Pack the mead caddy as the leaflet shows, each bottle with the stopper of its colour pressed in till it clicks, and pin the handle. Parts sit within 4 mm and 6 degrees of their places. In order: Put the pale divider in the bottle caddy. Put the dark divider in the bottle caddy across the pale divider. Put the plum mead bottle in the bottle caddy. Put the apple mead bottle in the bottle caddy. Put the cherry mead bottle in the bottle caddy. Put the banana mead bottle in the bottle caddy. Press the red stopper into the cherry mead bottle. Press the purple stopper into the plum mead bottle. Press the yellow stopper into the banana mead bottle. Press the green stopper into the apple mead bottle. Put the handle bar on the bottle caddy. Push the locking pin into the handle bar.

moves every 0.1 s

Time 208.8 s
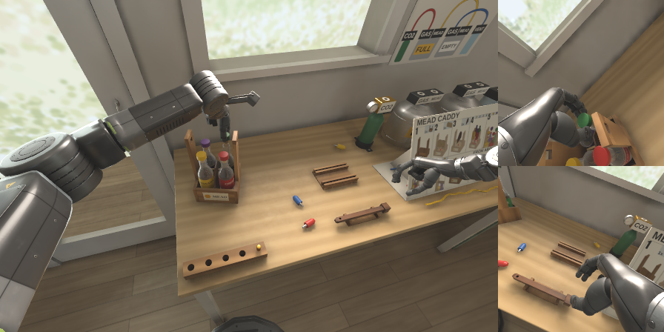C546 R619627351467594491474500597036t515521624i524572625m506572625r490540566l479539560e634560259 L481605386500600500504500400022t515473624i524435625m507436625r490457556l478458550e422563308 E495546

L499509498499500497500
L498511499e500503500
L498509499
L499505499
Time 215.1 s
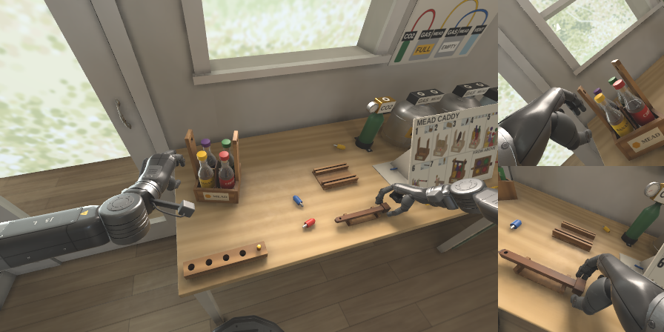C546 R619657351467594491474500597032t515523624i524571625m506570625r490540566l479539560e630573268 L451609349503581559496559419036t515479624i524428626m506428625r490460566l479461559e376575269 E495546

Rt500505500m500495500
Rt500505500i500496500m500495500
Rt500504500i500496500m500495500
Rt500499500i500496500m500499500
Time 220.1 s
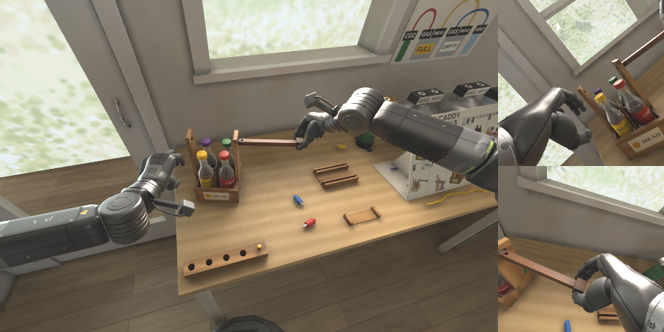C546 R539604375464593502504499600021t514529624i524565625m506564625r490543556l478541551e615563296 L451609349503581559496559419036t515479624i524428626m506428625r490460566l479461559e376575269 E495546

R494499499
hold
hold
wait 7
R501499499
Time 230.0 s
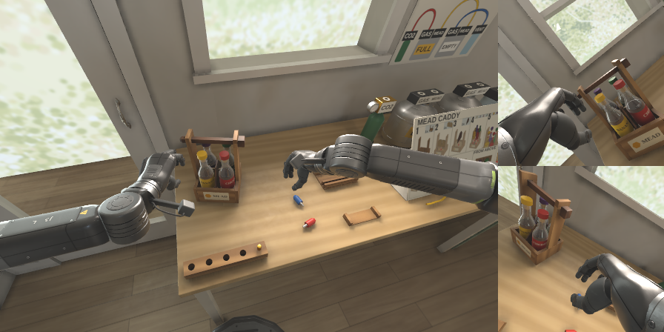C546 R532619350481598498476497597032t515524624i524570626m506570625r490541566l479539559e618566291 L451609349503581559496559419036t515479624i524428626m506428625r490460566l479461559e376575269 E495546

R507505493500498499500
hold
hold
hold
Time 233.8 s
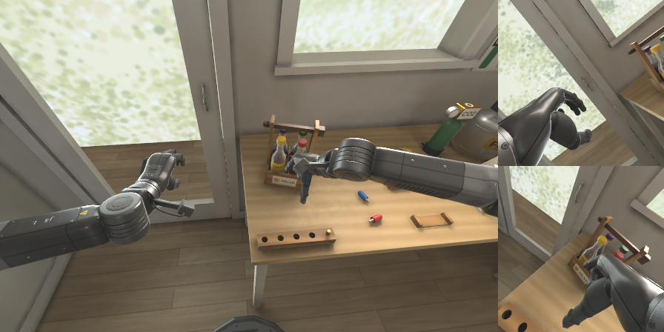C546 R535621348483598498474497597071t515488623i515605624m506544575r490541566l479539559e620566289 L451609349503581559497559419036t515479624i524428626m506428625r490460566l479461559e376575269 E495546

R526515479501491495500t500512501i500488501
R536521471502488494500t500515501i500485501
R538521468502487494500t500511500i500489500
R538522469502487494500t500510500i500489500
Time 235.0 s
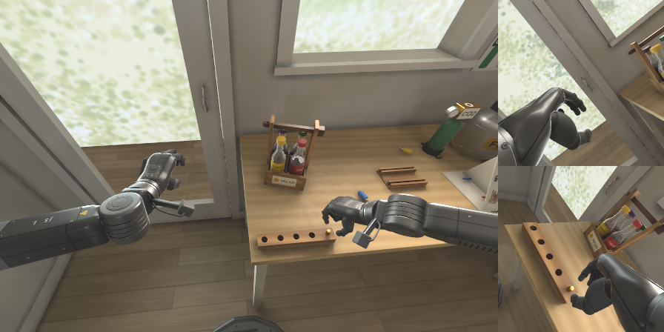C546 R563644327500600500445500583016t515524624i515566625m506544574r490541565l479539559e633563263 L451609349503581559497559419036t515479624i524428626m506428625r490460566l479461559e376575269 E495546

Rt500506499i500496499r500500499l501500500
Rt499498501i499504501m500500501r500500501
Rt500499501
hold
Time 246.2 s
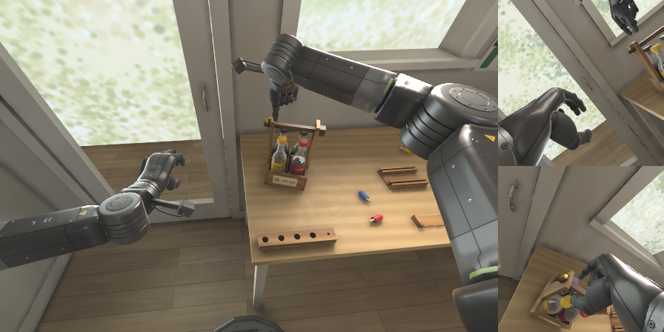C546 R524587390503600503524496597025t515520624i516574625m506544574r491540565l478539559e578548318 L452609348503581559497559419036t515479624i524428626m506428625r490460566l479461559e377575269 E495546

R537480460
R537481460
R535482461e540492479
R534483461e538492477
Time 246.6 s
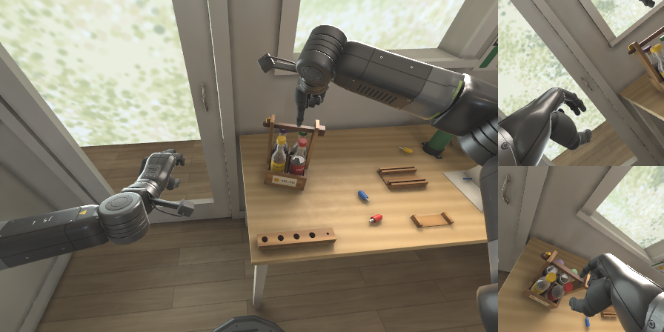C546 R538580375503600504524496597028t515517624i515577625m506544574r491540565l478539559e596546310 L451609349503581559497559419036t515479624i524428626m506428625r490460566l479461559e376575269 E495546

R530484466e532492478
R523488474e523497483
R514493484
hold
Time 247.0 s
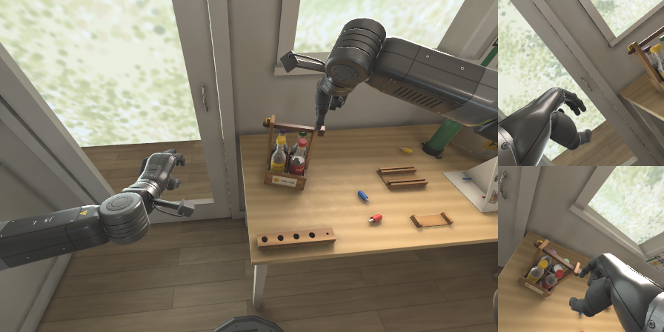C546 R546577366503600503523496597028t515517624i515577625m506544574r491540565l478539559e607544303 L451609349503581559497559419036t515479624i524428626m506428625r490460566l479461559e376575269 E495546

hold
hold
hold
hold
hold
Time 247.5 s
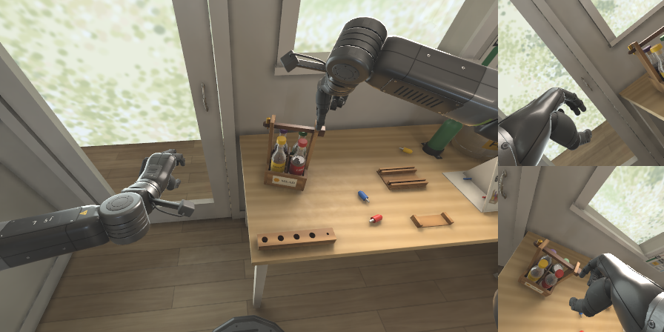C546 R546577366503600503523497597028t515517624i515577625m506544574r491540565l478539559e607544303 L451609349503581559497559419036t515479624i524428626m506428625r490460566l479461559e376575269 E495546

hold
hold
hold
hold
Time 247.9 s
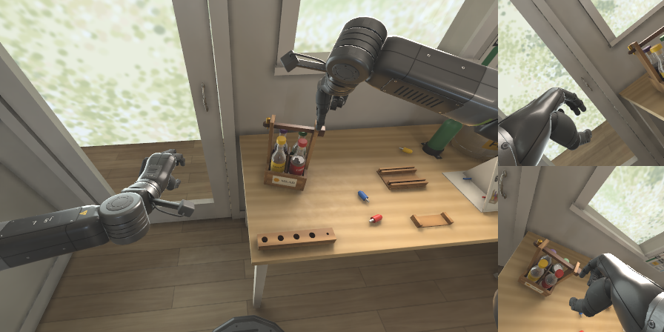C546 R546577366503600503524497597028t515517624i515577625m506544574r491540565l478539559e607544303 L451609349503581559497559419036t515479624i524428626m506428625r490460566l479461559e376575269 E495546

hold
hold
hold
hold
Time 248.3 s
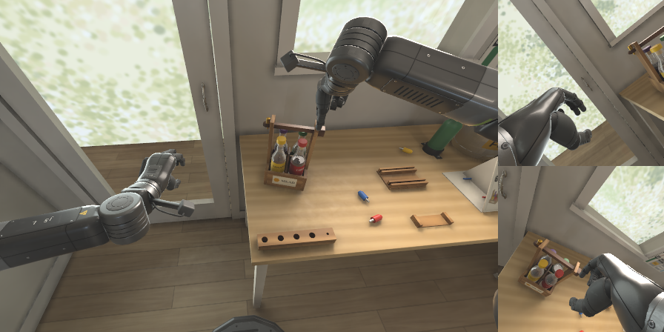C546 R546577366503600503523497597028t515517624i515577625m506544574r491540565l478539559e607544303 L451609349503581559497559419036t515479624i524428626m506428625r490460566l479461559e376575269 E495546

done
